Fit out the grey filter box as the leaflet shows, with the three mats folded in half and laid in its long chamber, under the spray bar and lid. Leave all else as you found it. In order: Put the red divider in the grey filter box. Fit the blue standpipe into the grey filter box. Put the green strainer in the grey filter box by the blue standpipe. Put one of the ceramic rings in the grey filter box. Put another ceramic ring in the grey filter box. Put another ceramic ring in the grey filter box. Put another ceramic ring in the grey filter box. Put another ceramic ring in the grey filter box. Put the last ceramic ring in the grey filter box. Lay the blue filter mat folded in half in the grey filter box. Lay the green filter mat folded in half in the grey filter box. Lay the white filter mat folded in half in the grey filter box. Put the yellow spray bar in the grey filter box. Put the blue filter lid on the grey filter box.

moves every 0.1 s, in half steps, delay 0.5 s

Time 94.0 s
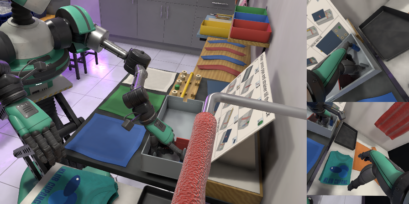C534 R434617366500600500584500445096t515488623i521606624m504606625r487607622l472604602e331579358 L511654394493600502406493533034t534455625i534369602m505443611r489459588l478462570e488613487

Lt495512513i496511510m501577514r504534503l503522514
L512498503t487517516i495516512m501602475r507576478l513566509
Lt478518512i495518512m501575441r506574445l518579474
Lt482512506i497510506r504540444l513552452
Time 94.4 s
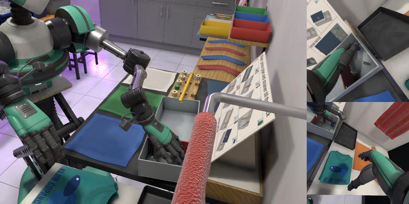C534 R433617365500600500583500445096t515488623i521606624m504606625r487607622l472604602e331579358 L509654393492600502406492533023t557397575i534365604m504352608r482381618l460382590e487613486

Lt489505502i497505503l507516463
Lt497502500i496503502m500500494l502500485
Lt500503500i496502501m500499498r500499495l501499495
Lr500498496l501499497
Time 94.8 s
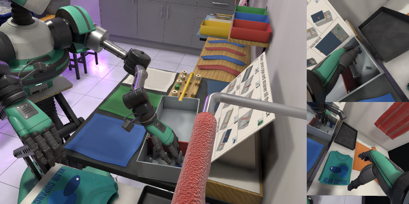C534 R434617365500600500583500445096t515488623i521606624m504606625r487607622l472604602e331579357 L511654393492600501406492532000t543414592i532384618m505458589r489457594l471448595e487613486

Lt500502501i496500500r500500498
Li495499500r500500499
L501496506500498498500
L502494504502498500500i495499499r500499499
